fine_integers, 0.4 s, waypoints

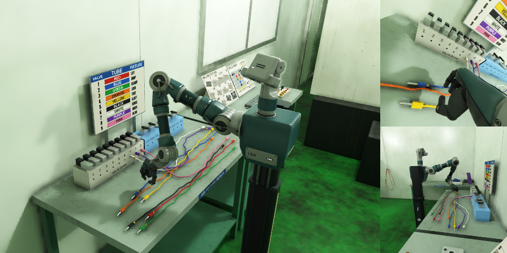R 218 -479 57, 9 -5 -99, -30 -95 2, 12, tips 17 28 107, 18 66 108, 6 44 74, -10 40 66, -21 39 60. Base. Camera 1305 349 979, -79 -44 -42, -50 86 4
21840,-47941,5655,30672,-4685,1567,1216,1745,2773,10661,1756,6601,10816,646,4377,7392,-1000,4049,6570,-2143,3917,5953,0,0,0

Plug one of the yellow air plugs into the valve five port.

24558,-45261,3369,31134,-1401,1524,1252,1754,2771,10677,1778,6641,10828,646,4384,7405,-1012,4074,6495,-2126,3932,5969,2,-1,3
